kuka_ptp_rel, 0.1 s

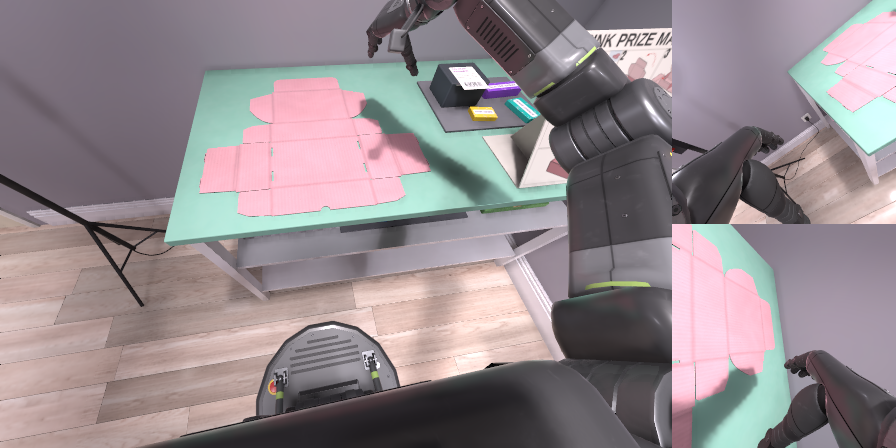R joints 101 38 -71 78 61 -70 -9, 705 -246 972, 32 -38 -87, 79 61 2, 96, tips 15 -12 123, 21 106 124, 4 106 125, -13 107 122, -28 104 102. L joints 19 77 32 121 82 -99 24, 394 426 986, 0 0 -100, -100 0 0, 96, tips 15 12 123, 21 -106 124, 4 -106 125, -13 -107 122, -28 -104 102. Torso joints 168. Base. Head -10 50. Camera 158 -12 1230, 48 -11 -87, -17 -98 3

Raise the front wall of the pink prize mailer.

R: PTP_REL {A1 -0.76, A2 0.99, A3 1.20, A4 -1.56, A5 3.34, A6 -2.66, A7 1.89}
